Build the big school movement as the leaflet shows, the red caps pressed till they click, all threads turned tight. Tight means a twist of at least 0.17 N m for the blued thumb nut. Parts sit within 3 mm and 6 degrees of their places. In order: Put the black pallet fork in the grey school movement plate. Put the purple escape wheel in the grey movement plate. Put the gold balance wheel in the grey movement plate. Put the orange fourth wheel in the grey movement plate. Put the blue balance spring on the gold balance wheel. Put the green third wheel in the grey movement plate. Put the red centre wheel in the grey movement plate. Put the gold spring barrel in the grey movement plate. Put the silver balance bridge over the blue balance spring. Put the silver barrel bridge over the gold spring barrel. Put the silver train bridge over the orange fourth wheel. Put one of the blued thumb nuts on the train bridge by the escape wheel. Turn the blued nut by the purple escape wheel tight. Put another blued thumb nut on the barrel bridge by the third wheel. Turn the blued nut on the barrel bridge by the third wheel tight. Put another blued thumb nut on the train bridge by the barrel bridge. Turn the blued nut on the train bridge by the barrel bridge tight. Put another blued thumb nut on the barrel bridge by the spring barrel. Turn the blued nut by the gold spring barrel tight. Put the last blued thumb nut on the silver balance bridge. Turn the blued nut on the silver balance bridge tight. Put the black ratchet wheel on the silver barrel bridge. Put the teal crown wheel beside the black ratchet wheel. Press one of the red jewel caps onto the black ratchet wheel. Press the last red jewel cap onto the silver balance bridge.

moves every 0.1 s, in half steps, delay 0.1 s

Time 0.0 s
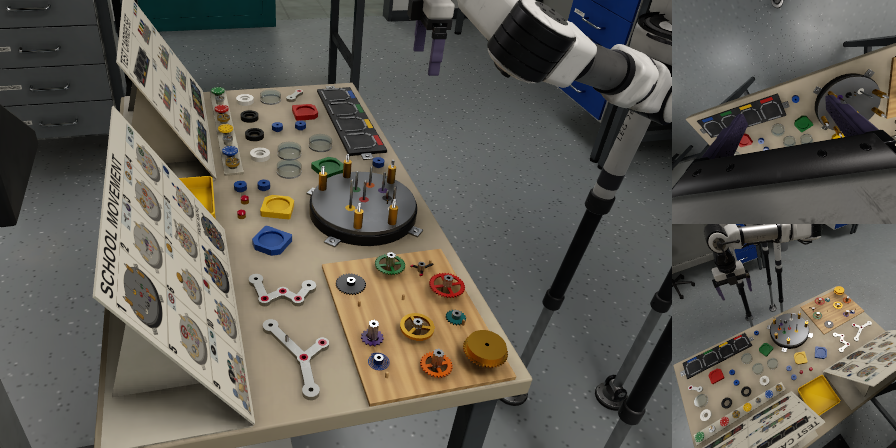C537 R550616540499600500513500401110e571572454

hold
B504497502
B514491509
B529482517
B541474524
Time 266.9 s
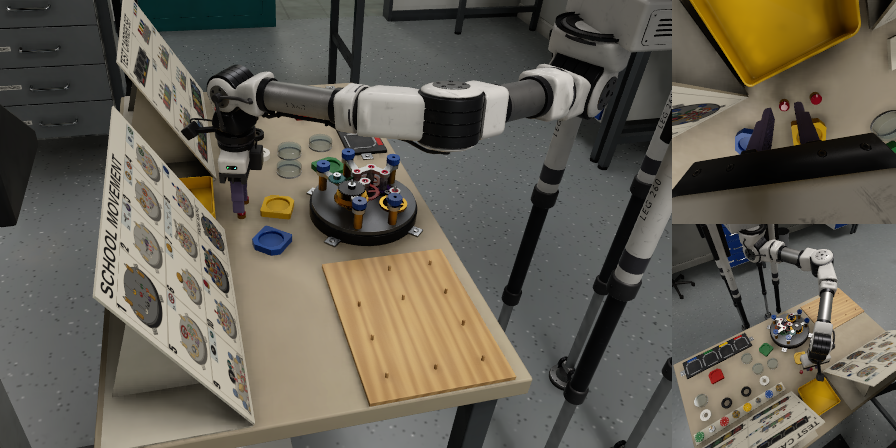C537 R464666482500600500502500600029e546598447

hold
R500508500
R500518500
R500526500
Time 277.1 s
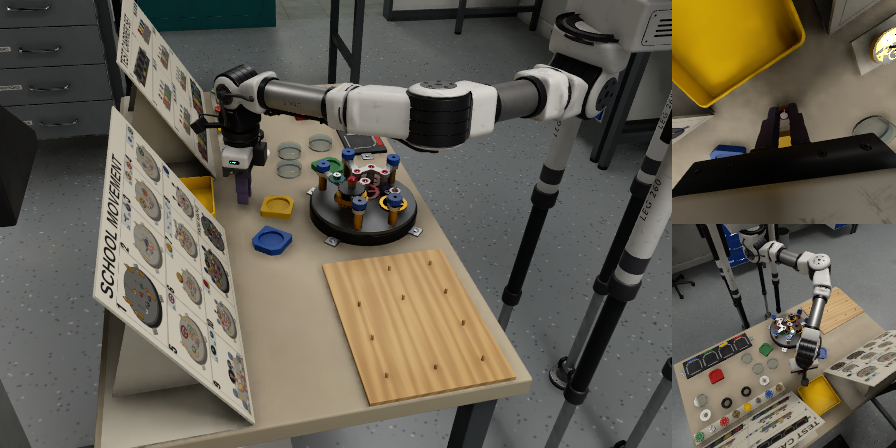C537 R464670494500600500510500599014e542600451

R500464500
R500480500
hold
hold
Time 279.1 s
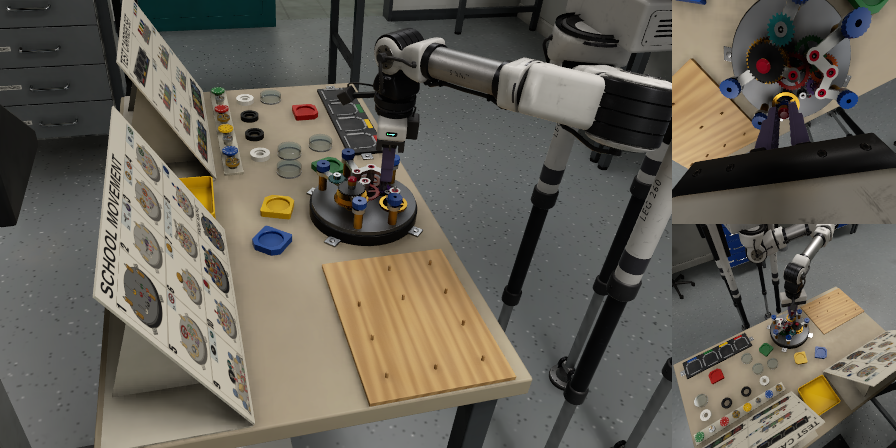C537 R532648483499600500510500599014e596581421

R514514498
hold
R500500500
hold
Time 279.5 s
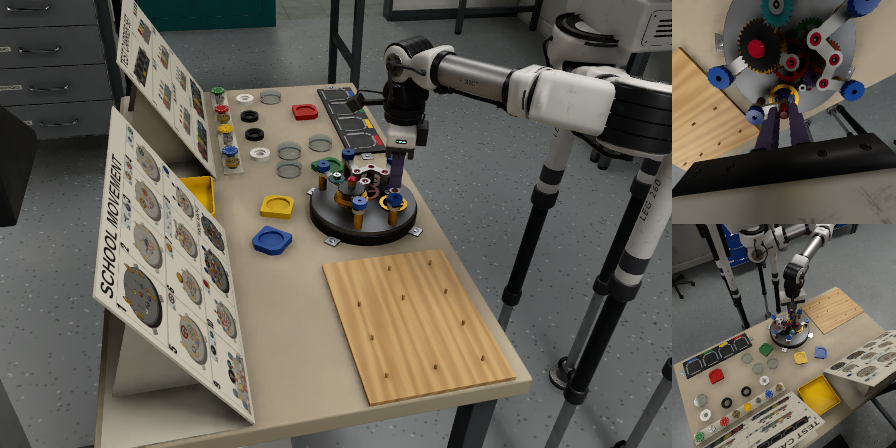C537 R534650483500600500510500599014e599582420

hold
R500504500
R500506500
R502508501
R500508500
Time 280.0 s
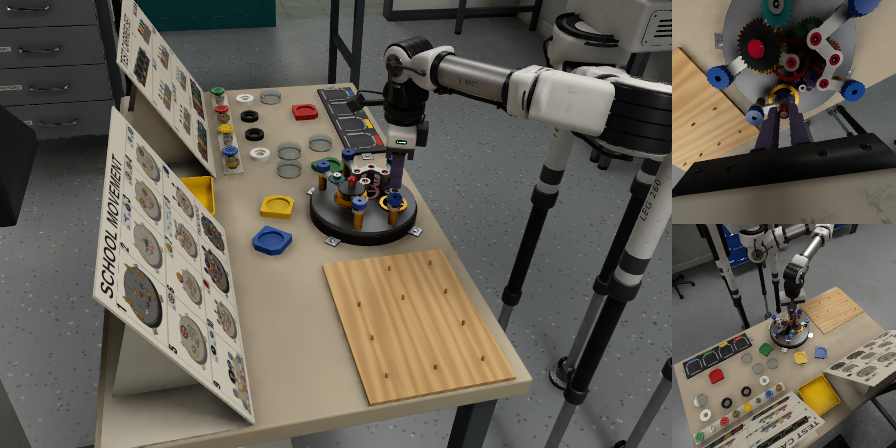C537 R535651483500600500510500599014e599582420

R500512500
R500512500
R499514502
R499514502
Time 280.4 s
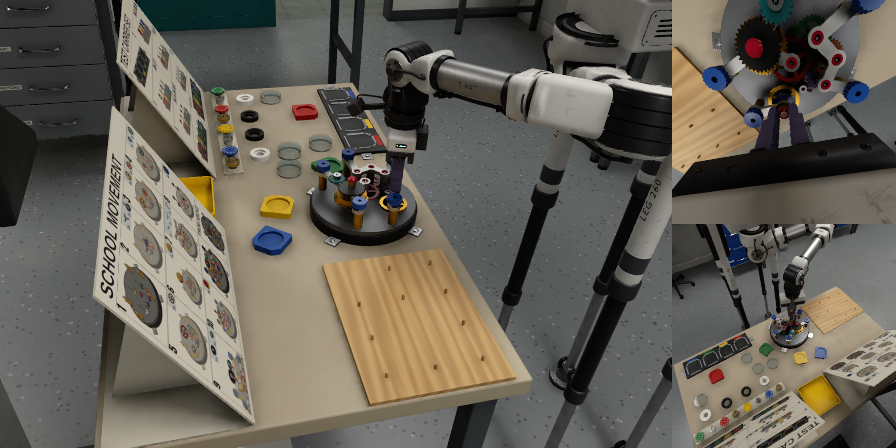C537 R535653483500600500510500599014e599583420

R499516502
R499516502
hold
hold
R499506502
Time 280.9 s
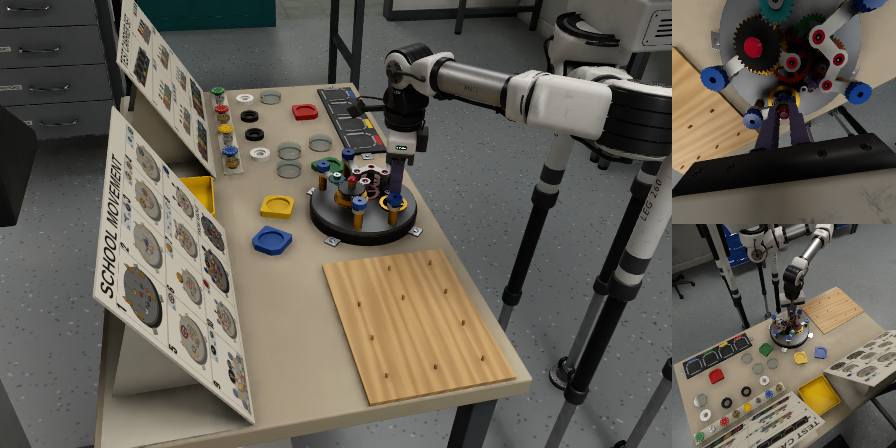C537 R535653483500600499511501599015e598583420

R499498502
R499496502
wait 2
R499498502
R499500502502500501510
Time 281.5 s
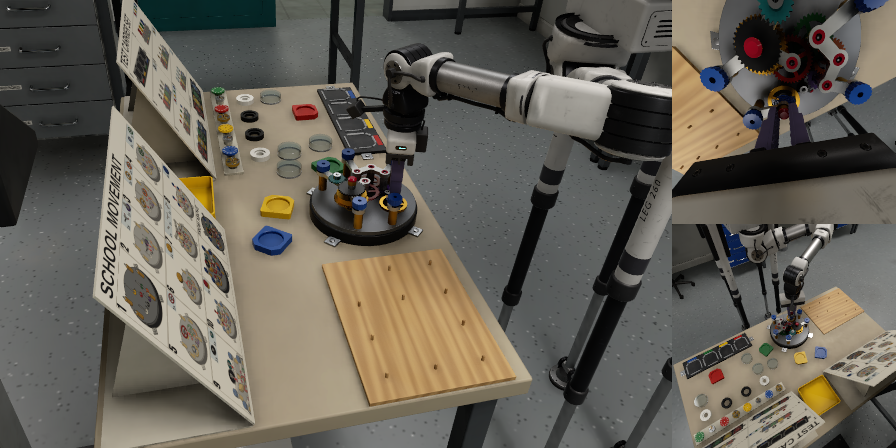C537 R535653483500600500511500599014e599583420

R499500502502500501508
hold
hold
R500496500500500500540
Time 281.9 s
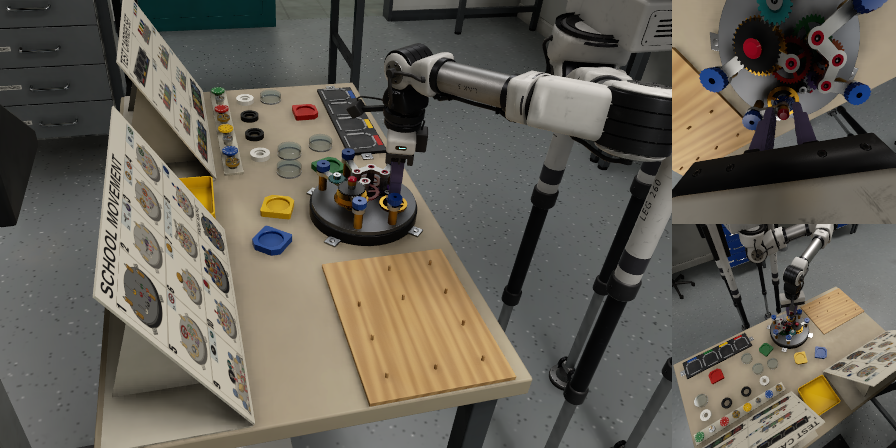C537 R535653483500600500511500599024e599583420

R503470500500500500540
R509440502500500500540e515482504
R525414504500500500540
R536404505500500500540
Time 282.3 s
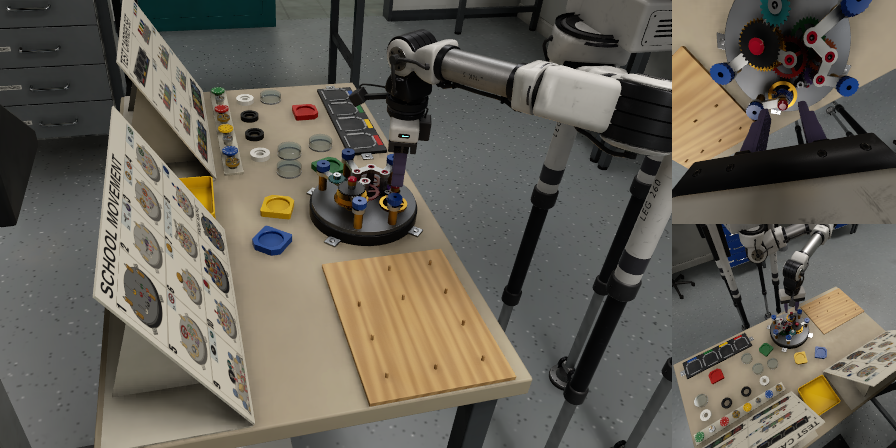C537 R536646483499600500511500599047e600581420

R538412506
R531432506
R518462503
R506486499500500497500
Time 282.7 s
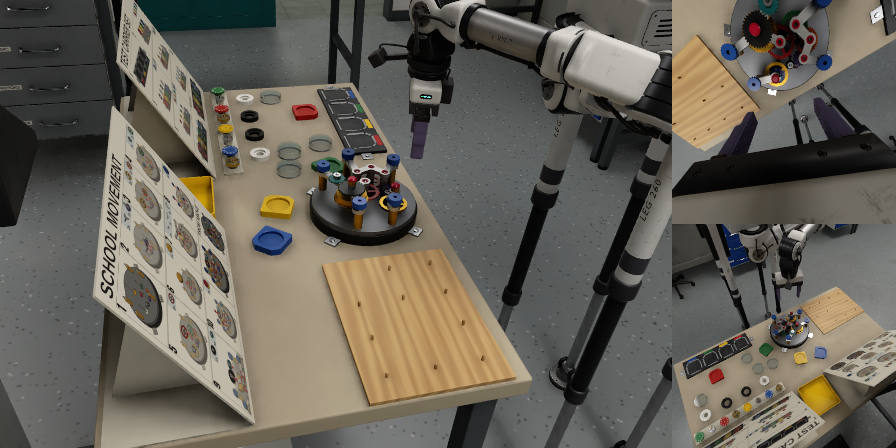C537 R543630484499600500511500599079e608575422

hold
hold
hold
hold
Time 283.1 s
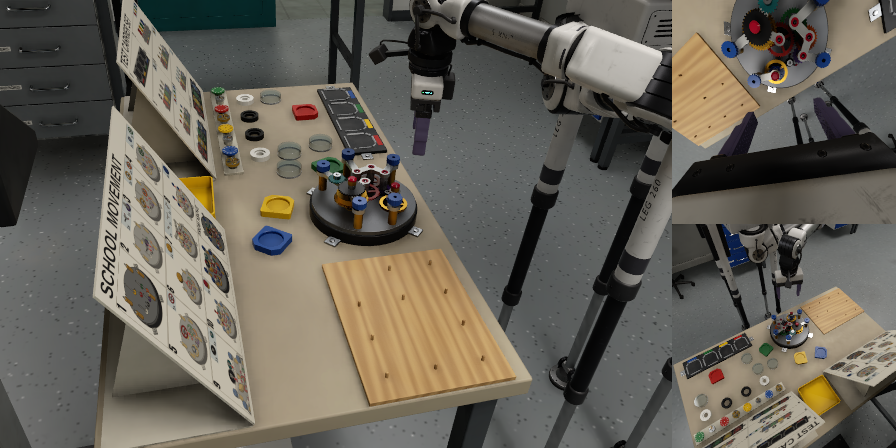C537 R543629484500600500511500599079e608574422

hold
hold
hold
hold
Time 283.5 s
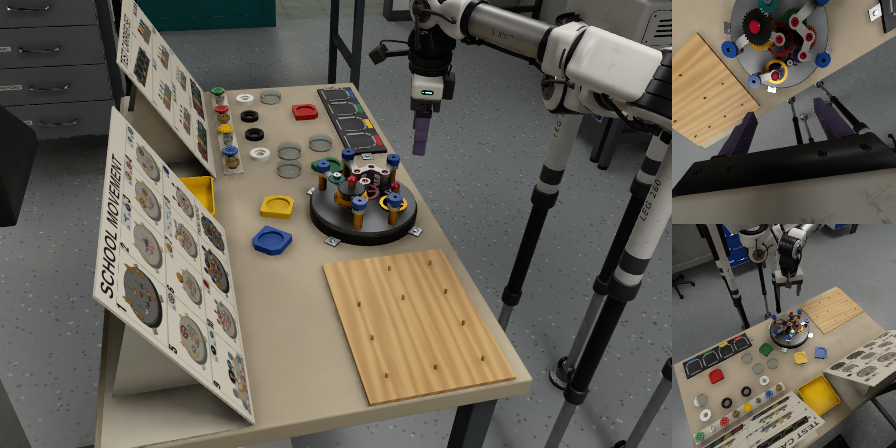C537 R543629484500600500511500599079e608574422

hold
hold
hold
hold
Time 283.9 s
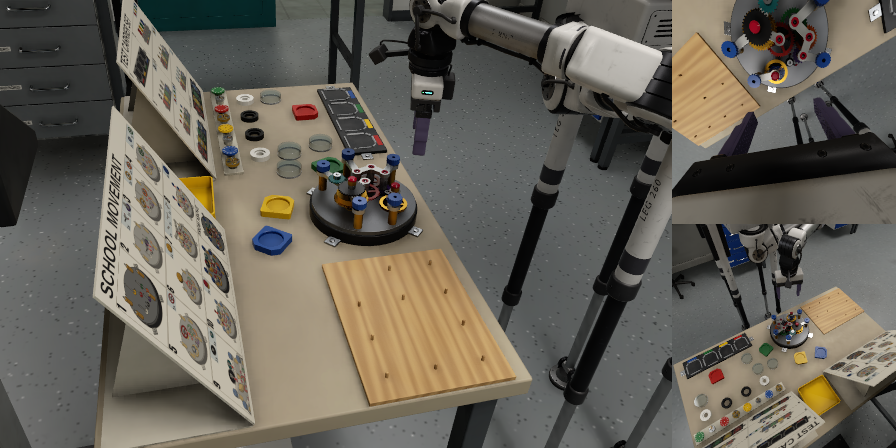C537 R543629484500600500511500599079e608574422

done
